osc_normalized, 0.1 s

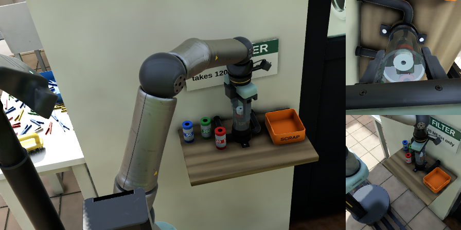R 356 -375 107, 0 1 -100, -95 -30 0, 54. Camera -626 -105 952, 77 -5 -63, -16 -98 -13

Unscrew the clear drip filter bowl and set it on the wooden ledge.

[0.000, 0.000, 0.000, -0.005, -0.003, 0.004, 0.21]
